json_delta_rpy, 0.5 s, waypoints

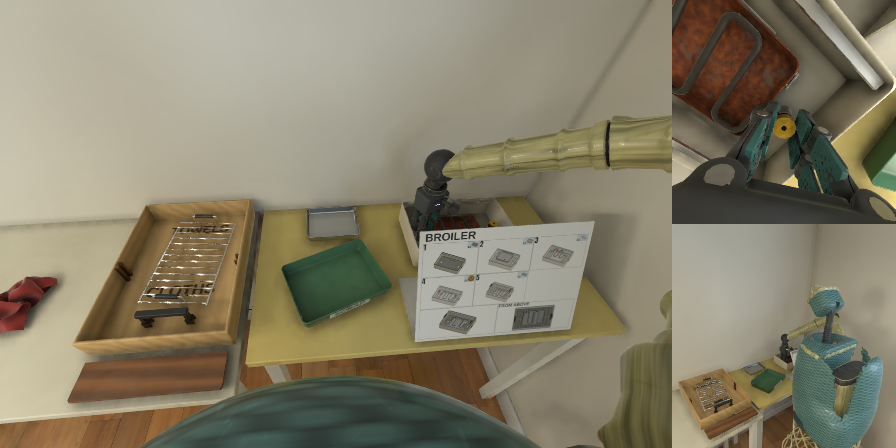R 737 -324 78, -1 0 -100, -42 91 0, 24. Base. Head -4 47. Camera 130 -6 763, 68 -5 -73, -7 -100 0

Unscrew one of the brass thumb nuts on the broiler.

{"arm": {"position": {"x": -0.2, "y": -0.2, "z": -0.8}, "rotation": {"roll": 0.2, "pitch": 0.0, "yaw": -23.3}, "grip": 0.35}, "base": {"forward": 0.4, "left": 0.0, "turn_left": 0.0}, "head": {"pan": 0.0, "tilt": 0.1}}
